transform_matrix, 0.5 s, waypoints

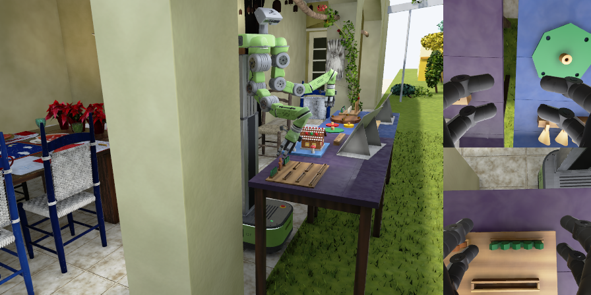R 322 -418 877, -42 1 -91, 1 100 0, 100, tips 18 -58 147, 18 58 147, -18 58 147, -18 -58 147. L 396 502 999, 0 0 -100, 0 100 0, 46, tips 18 31 131, 18 -31 131, -18 -30 131, -18 31 131. Base. Camera 890 -2220 1447, -46 84 -27, 88 47 -4
right matrix: -0.907 0.012 -0.420 0.322 0.010 1.000 0.007 -0.418 0.420 0.002 -0.908 0.877; gripper: 0.100; thumb: 0.018 -0.058 0.147; index: 0.018 0.058 0.147; middle: -0.018 0.058 0.147; ring: -0.018 -0.058 0.147
left matrix: -1.000 0.004 0.001 0.396 0.004 1.000 -0.003 0.502 -0.001 -0.003 -1.000 0.999; gripper: 0.046; thumb: 0.018 0.031 0.131; index: 0.018 -0.031 0.131; middle: -0.018 -0.030 0.131; ring: -0.018 0.031 0.131
base: 0.000 0.000 0.000

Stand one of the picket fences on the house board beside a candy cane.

right matrix: -0.904 0.021 -0.427 0.321 0.020 1.000 0.006 -0.418 0.428 -0.003 -0.904 0.866; gripper: 0.094; thumb: 0.018 -0.051 0.147; index: 0.018 0.054 0.147; middle: -0.018 0.053 0.147; ring: -0.018 -0.053 0.147
left matrix: -1.000 -0.005 0.001 0.396 -0.005 1.000 -0.004 0.502 -0.001 -0.004 -1.000 0.999; middle: -0.018 -0.031 0.131
